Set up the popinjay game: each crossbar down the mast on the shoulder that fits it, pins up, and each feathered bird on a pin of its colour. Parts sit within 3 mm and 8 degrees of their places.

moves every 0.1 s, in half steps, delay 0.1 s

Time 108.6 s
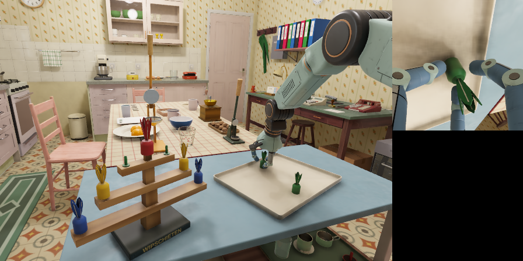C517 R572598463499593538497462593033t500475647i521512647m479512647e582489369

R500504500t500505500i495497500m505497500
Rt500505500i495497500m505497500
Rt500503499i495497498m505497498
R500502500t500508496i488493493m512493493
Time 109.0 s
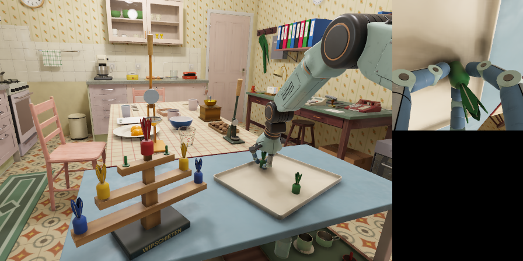C517 R573599463499593538497462593023t500480647i517510648m483510648e582490369

Rt500513493i481489488m518489488
Rt500515493i481488488m519490489
R500498500t500512494i484491491m515492492
R500482500t500510495i487492493m512494494
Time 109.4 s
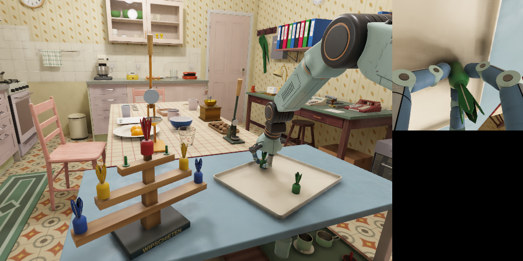C517 R573599463499593538497462593020t500481646i515509646m485508646e582490369

R497464498500498500500
R487442487501494498500
R474430474503490500500
R464424461506488499500
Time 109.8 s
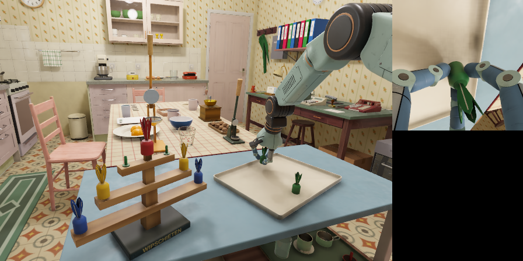C517 R571592462498592538495462592020t500481646i516509646m485508646e581485367

R459422449506484499500
R453428440506482499500t500511495m513494494
R448434433506480499500t500512495i486491492m514494493
R448440431504480498500t500513494i484490491m516492492
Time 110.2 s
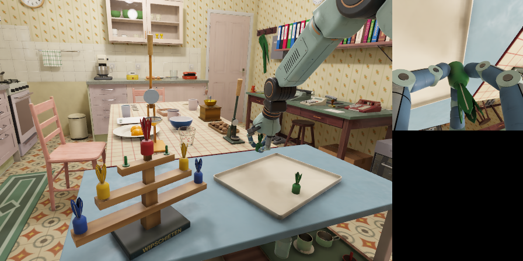C517 R562575451494591542484458589020t500481646i516509646m485508646e579467356

R448442431504480498500t500515493i482489489m517491490
R445444428506478499500
R446446427506476499500
R447448425503476500500
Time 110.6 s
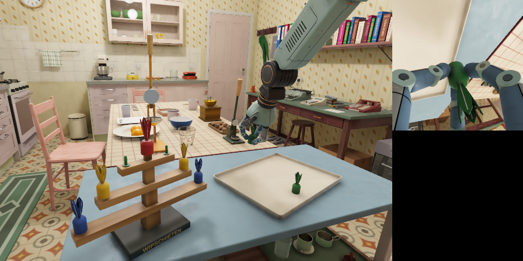C517 R551563436488589545470454583020t500481646i515509646m485508646e577453343

R444448425503476500500
R443450427501476498500
R443450427501474498500
R442452426501474498500
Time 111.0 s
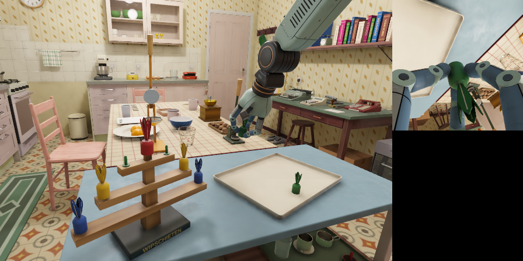C517 R539551420481587545455452575020t500481646i515509646m485508646e577442329

R439454426498474499500
R436458426497474498500
R435460428497472498500
R432460428494472498500
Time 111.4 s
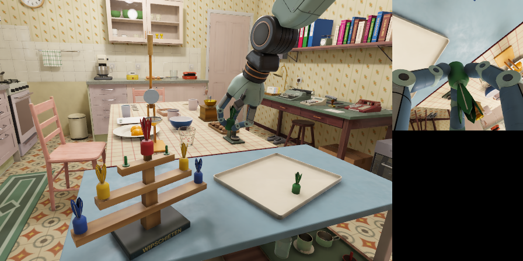C517 R526541404474588541441452565020t500481646i515509646m485508646e578436317

R431462430492474497500
R428466430492474497500
R428468430492474497500
R425470430491474495500
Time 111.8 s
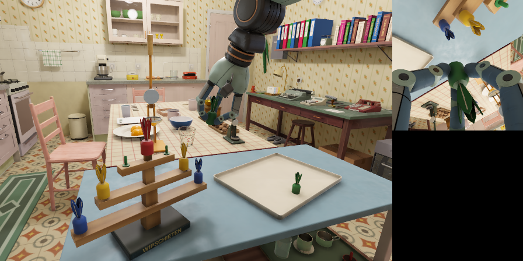C517 R511533388469590532428456554020t500481646i515509646m485508646e578434310

R424472432491474495500
R421476432489474494500i483488489m517492491
R421478432491476493500
R416484436491478493500
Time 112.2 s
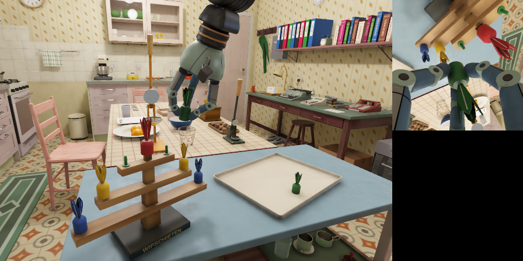C517 R494527372468593520417463541020t500481646i516509646m485508646e575434309

R414494442489478494500
R413516459492480494500
R415536478495482493500
R434556506495484493500
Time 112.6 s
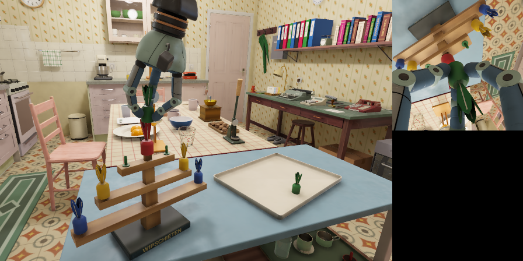C517 R476526360472595510409470529020t500481646i516508646m485508646e564438311

R456566529497486495500
R479558537500490497500
R492540529
R500520516
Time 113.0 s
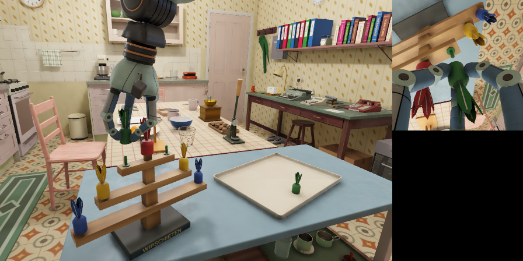C517 R465539364476597505405475520020t500481646i516508646m485508646e551447319

R501506506
hold
hold
R499506489498498499500
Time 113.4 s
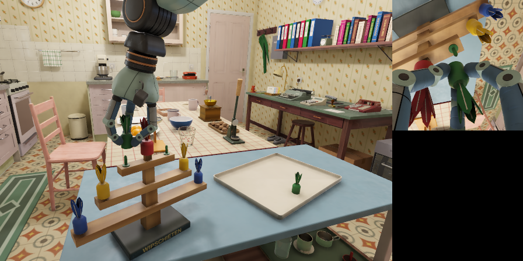C517 R465541366475597505405475520020t500481646i516508646m485508646e550449320

R498514480498496499500
R497520485
R499522494t500515492m516492492
R500522500
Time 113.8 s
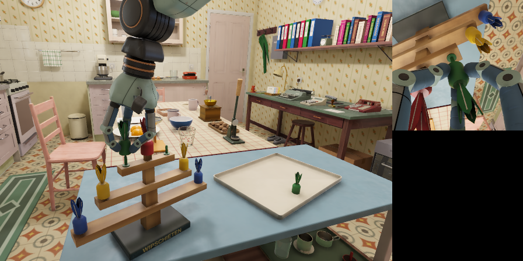C517 R465545363476597504405476518020t500481646i516508646m485508646e549449320

R502522501
R500520500
R500518500
R500512500
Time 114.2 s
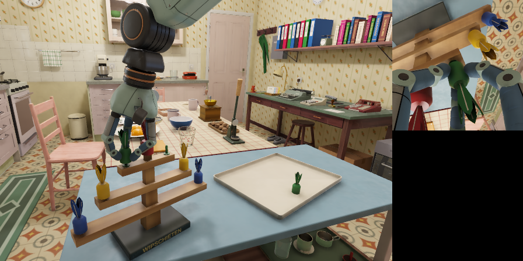C517 R465549363476597504405475518020t500482646i516508646m485508646e548450321

hold
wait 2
Rt500508496i491494495m508495496
R500498500t500500501i499500500m501500500
Rt500498500i502501500m498501500
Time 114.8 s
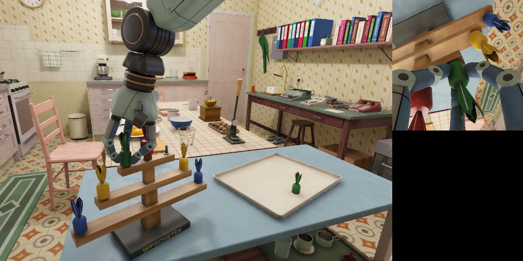C517 R465550363476597504405476518020t500481646i516509646m485508646e547451321

R500496500t500496500i503502500m497502500
Rt500491499i508505499m490506499
Rt500491500i508505500m490506500
Rt500495500m493504500
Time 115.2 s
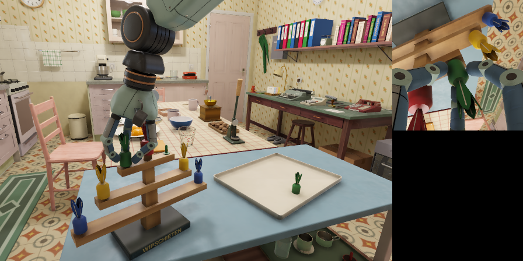C517 R465550363476597504405475518030t500476646i520511646m481511646e547451321

hold
R500498500i501501500
R500482500
R500464500
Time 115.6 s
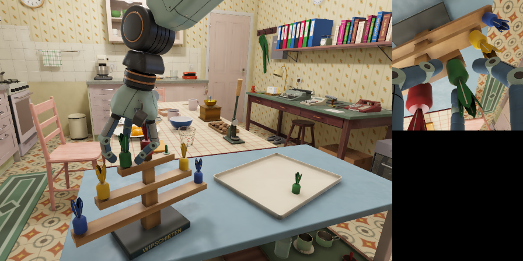C517 R465550363476597504405476518044t500471646i526515646m474515646e547451321

R500452500
R500442500
R503426502500504503500
R512416504502508507500
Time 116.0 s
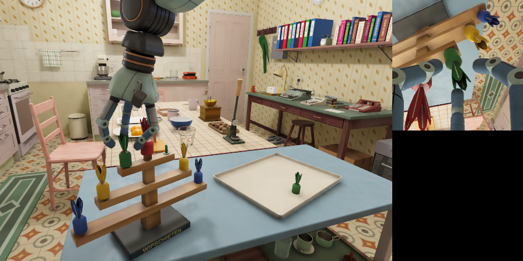C517 R465540363476597504405475518044t500470646i526515646m474515646e550448319

R540424517505514509500
R572444529507518511500
R588478537508520512500
R596508540511520512500
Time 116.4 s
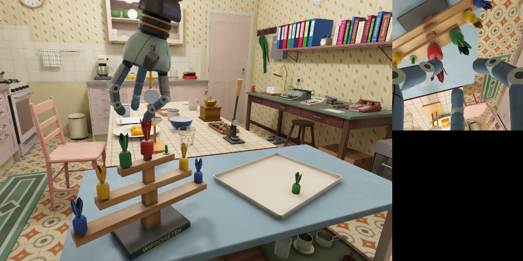C517 R473524367470595510409468526044t500471646i526515646m474515646e561440314

R597528541511522512500
R597538541510524510500
R596544540509524507500
R594546539509526507500
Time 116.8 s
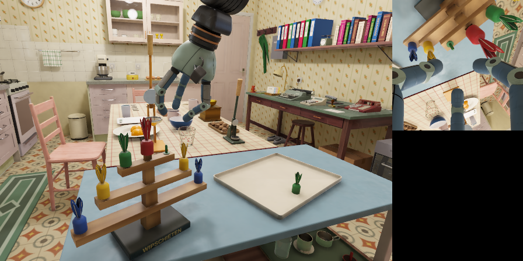C517 R494529376464591522418458538044t500471646i526515646m474515646e575434310

R593546538506526505500
R591546539506526502500
R593548541503526500500
R591546539498526499500
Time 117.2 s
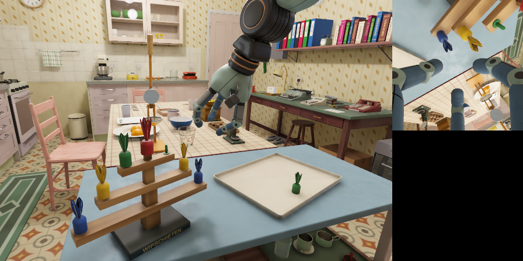C517 R514539385465587534428452550044t500471646i526515646m474515646e580433309

R590546541495528496500
R590546541492526494500
R592546542489526491500
R593546543486526489500
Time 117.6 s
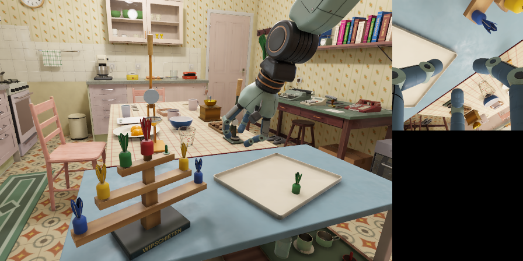C517 R534549393474589537439455565044t500471646i526515646m474515646e581434313

R593546543483526489500
R592546542480526489500
R590546541479524491500
R592548542477522490500
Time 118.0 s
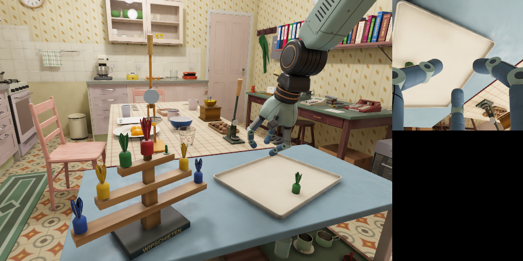C517 R554559402487595529450468581044t500471646i526515646m474515646e581439324

R590550544477520490500
R589554542478520493500
R584556539479518494500
R574554533484516495500
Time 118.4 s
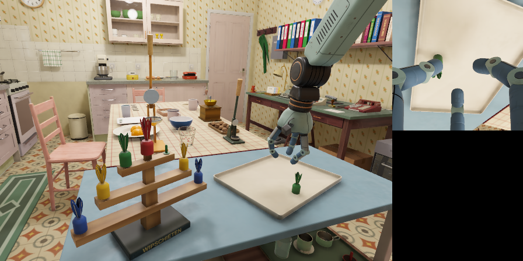C517 R574570411496599513462486592044t500471646i526515646m474515646e585448340

R551550523488512496500
R528540512492506497500
R512524507
R503508502500502500500
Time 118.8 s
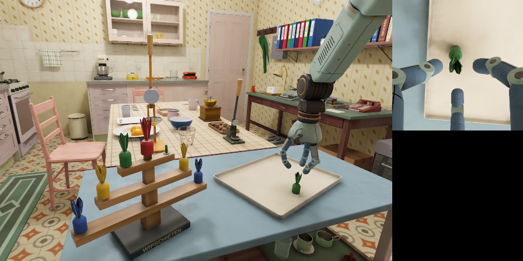C517 R586581416499600503470497595044t500471646i526515646m474515646e588458351

hold
R498498499500500500500
hold
R500502500
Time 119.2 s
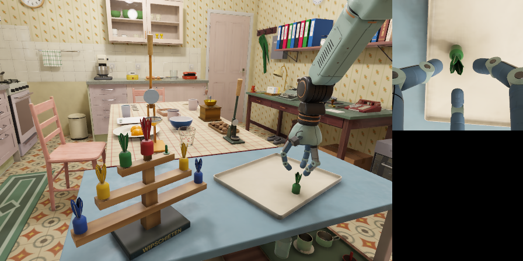C517 R587582416499600503471497596044t500471646i526515646m474515646e588459351

R500514500
R501530498
R501544498
R500552500
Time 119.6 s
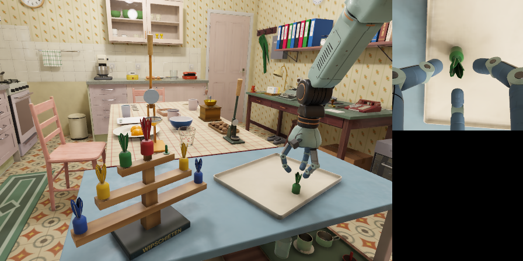C517 R587585416499600503471497596044t500471646i526515646m474515646e588461353

R499552502
R500550500t500504500i496498500m503498500
R500540500
R500528500t500504500i496498500m504498500
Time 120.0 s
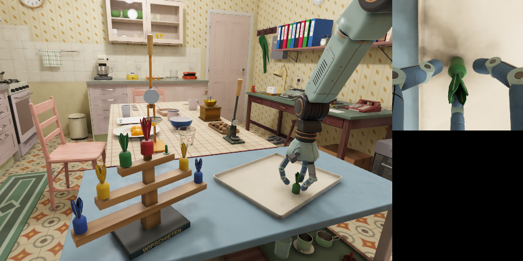C517 R587596416499600503471497596042t500472646i525515646m475514646e588467358

R500516500t500504500i496498500m504498500
Rt500504500i496498500
Rt500504500i496498500m504498500
Rt500504500i496498500
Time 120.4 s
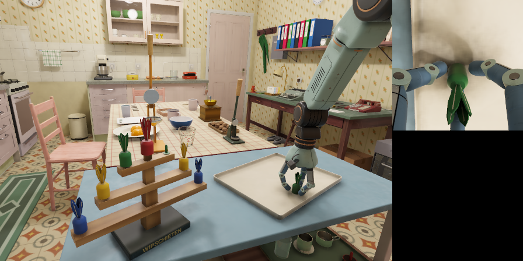C517 R587600416499600503471497596031t500477646i520512646m479512646e588470360

Rt500504500i496498500m504498500
Rt500504500i496497500
Rt500504500i496497500m503498500
Rt500502499i497498498m502499499
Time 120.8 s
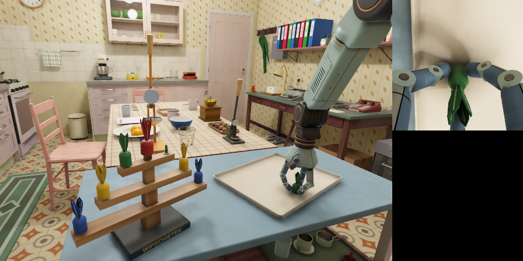C517 R587600416499600503471497596023t500481646i517510647m483510646e588470360

R500498500t500507496i490494494m510494495
R500482500t500513494i484490490m517490491
R496464499503498500500t500514493i482489489m518490489
R477446490510488500500m518491490
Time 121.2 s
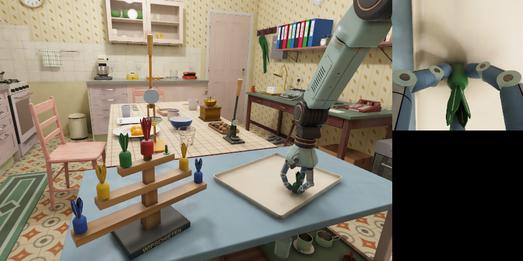C517 R587598416499600503471497596020t500483646i515509646m484509646e588469359

R457438481514478501500t500511495i485491492m515492492
R433434475520470501500t500509496i488493494m512494494
R420438469523464500500
R414444467523460500500
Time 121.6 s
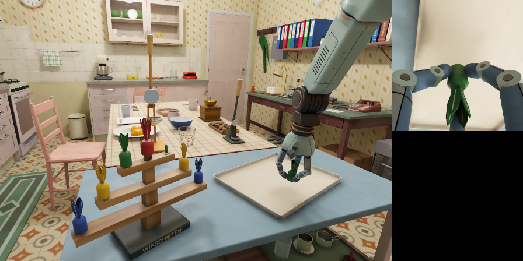C517 R578585413498599514457487589019t500483646i515509646m484509646e584457349

R412446466524458501500t500511495i485492492m514493493
R409448466523456500500t500512494i484491491m515492492
R412450466521454499500t500513493i482490489m517491490
R411452468517452498500t500511495i485491492m515492493
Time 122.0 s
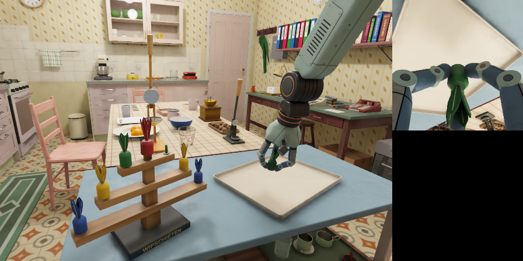C517 R559573406491595530432472568019t500483646i515509646m484509646e579446335

R409452466514452496500t500509496i487492493m513494494
R408452468508452493500
R408450468503452490500
R408450468497450488500t500511495i485492492m515492492
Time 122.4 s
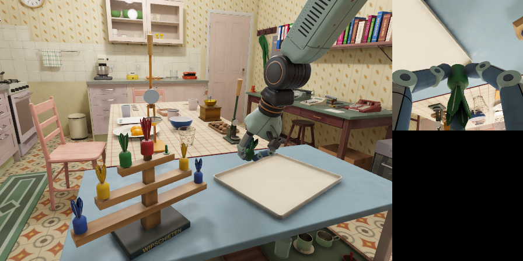C517 R539563399482592535412470536020t500483646i515509646m484509646e576441325

R410450469493452487500t500513494i483491491m517491491
R408450471491454485500i482490490m518491490
R413454472488456483500
R419458474485460483500
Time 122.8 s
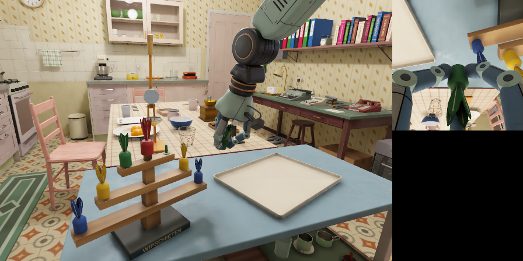C517 R519552392482595525402481502019t500484646i515509646m484509646e572440321

R417460475484462485500
R420464475486466486500
R421466473486468486500
R425472476487472487500
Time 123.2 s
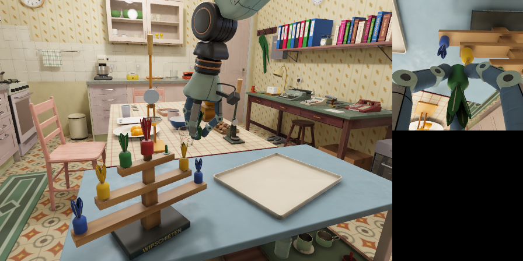C517 R502543386489599510403492476019t500483646i515509646m484509646e563444323

R431480478489476488500
R447496483492482491500
R463508489494488495500
R482508494497494498500
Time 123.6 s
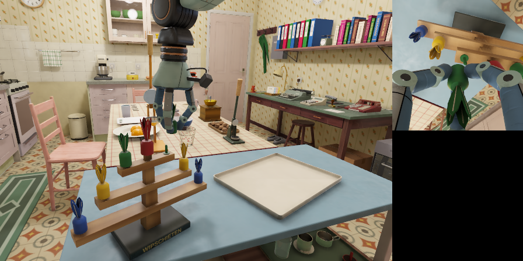C517 R487539381497600501409498459019t500483646i515509646m484509646e552451327

hold
hold
hold
R500512500502502501500
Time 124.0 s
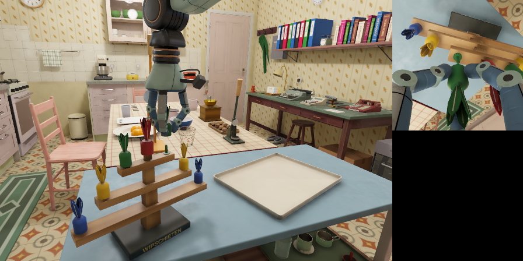C517 R485540380499600499410498457019t500483646i515509646m484509646e550453327

R500524500502504501500
R501526498500504500500
R500524500
R500522500
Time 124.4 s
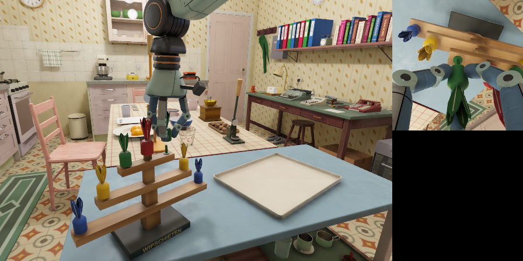C517 R485544380498600500409498459019t500483646i515509646m484509646e550453328

R500520500
R500518500
R500516500
R500516500
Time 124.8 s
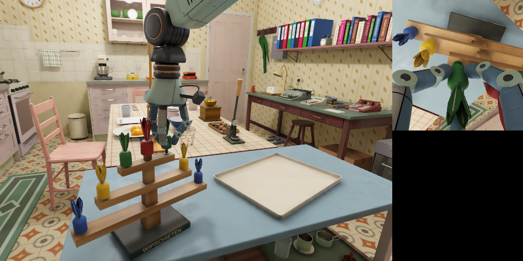C517 R485548380498600500409498459019t500483646i515509646m484509646e549454329

R500516500
R500510500
Ri483490490m519492489
hold
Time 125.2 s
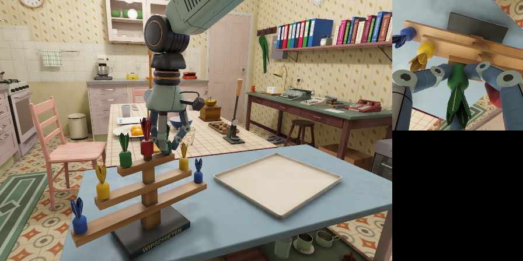C517 R485551380498600500409498459019t500483646i515509646m484509646e548455329

hold
Rt500507497i491495496m509496496
R500498500t500501500i499500500m500500501
Rt500498500i501501500m498501500
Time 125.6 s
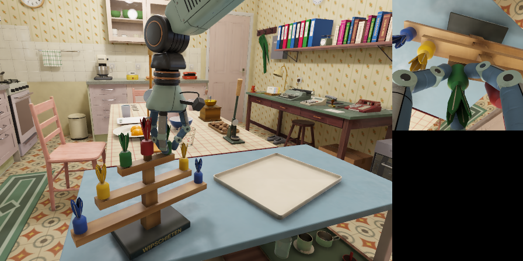C517 R485551380498600500409498459020t500483646i516509646m484509645e548455329

R500498500t500496500i503502500m497502500
Rt500489500i508505500m492505500
Rt500489500i509505500m491505500
Rt500493500i506503500m494503500
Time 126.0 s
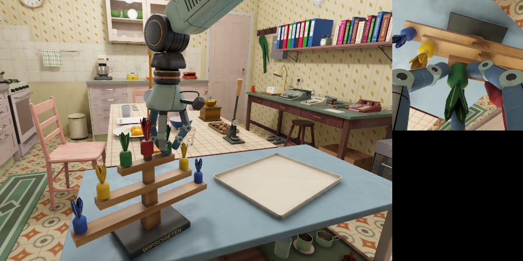C517 R485551380498600500409498459030t500478646i519512646m480512646e548455329

Rm498501500
R500496500i501500500
R500484500
R500470500
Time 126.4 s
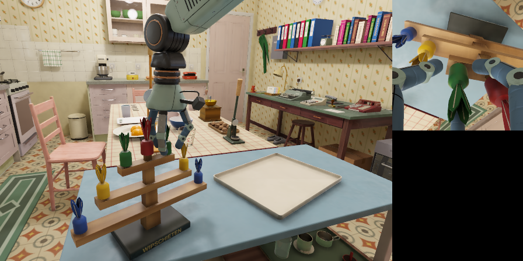C517 R485550380498600500409498459043t500471646i525515646m474515646e548455329

R500460500
R500450500
R503442500502502501500
R508438499503504502500
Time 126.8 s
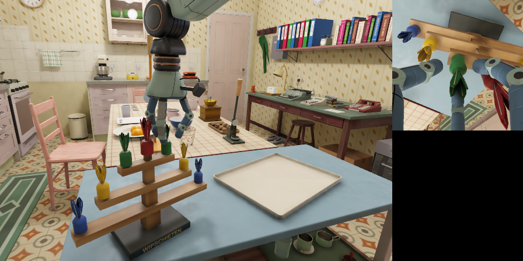C517 R485542380498600500409498459043t500471646i525515646m474515646e550453328

R532446495502506504500
R559464490503508505500
R580480487503510502500
R588492486500512500500
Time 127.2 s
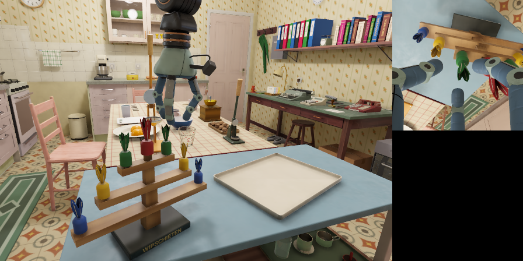C517 R492531379495600502407496463043t500471646i525515646m474515646e558445323

R587498487497510498500
R581502488497510495500
R561504490497506495500
R542504492495504496500
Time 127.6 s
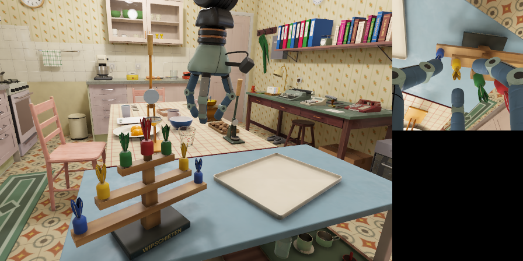C517 R510530376496600502405497470043t500471646i525515646m475515646e570438316

R522502497
hold
hold
hold
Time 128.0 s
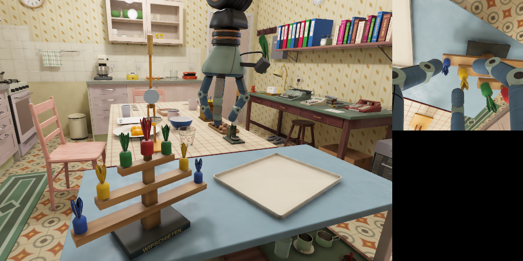C517 R516531375497600500404497472043t500471646i525515646m475515646e573437315

hold
hold
hold
hold
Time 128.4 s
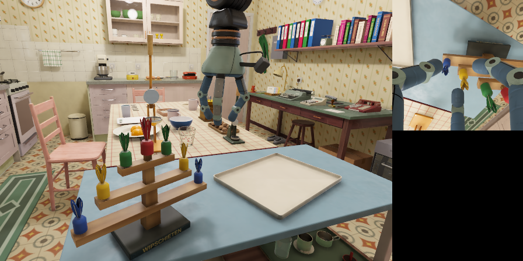C517 R516531375498600500404498472043t500471646i525515646m475515646e572437315

hold
hold
hold
hold
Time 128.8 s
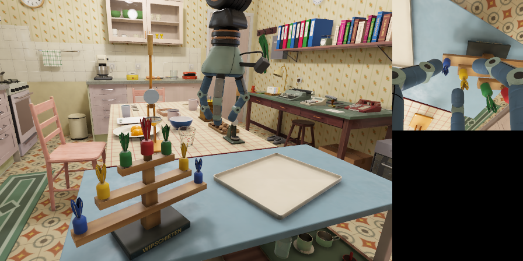C517 R516531375498600500404498472043t500471646i525515646m475515646e572437315

done
